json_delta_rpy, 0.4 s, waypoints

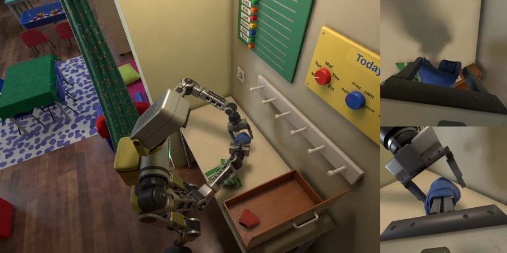R 495 234 139, 36 89 -27, 93 -35 9, 4. L 501 259 120, 30 -39 -87, 88 -23 41, 100. Base. Camera 288 -614 1284, -7 66 -75, 99 -4 -12

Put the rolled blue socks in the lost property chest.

{"right": {"position": {"x": 0.1, "y": -0.1, "z": 0.4}, "rotation": {"roll": -0.3, "pitch": -0.7, "yaw": 0.2}}, "left": {"position": {"x": -0.1, "y": -0.1, "z": -0.1}, "grip": 0.81}, "base": {"forward": -0.1, "left": 0.0, "turn_left": 0.0}}
